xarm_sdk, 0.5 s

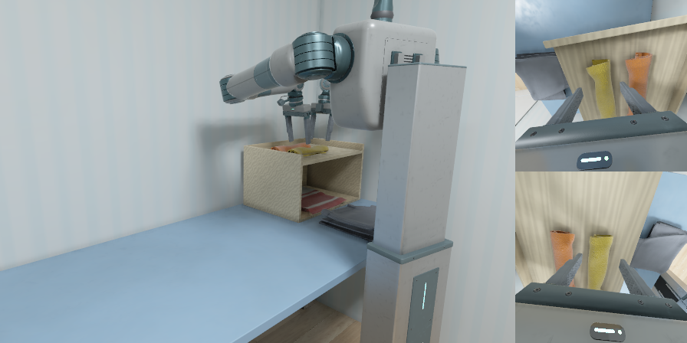R 618 -271 348, -4 17 -98, -98 -22 1, 90. L 583 -122 348, 5 -21 -98, 97 22 1, 90. Base. Camera -729 902 563, 83 -51 -22, -52 -86 1
right.set_servo_cartesian([618.0, -271.2, 347.8, 179.6, 10.0, -77.3])
right.set_gripper_position(599)
left.set_servo_cartesian([583.2, -122.3, 348.2, 179.6, 12.3, 102.9])
left.set_gripper_position(600)
base.move(0.0, 0.0, 0.0)

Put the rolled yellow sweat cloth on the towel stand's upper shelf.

right.set_servo_cartesian([637.4, -288.7, 356.7, 179.9, 13.9, -76.6])
right.set_gripper_position(660)
left.set_servo_cartesian([586.0, -72.9, 359.9, 179.9, 17.4, 103.5])
left.set_gripper_position(660)
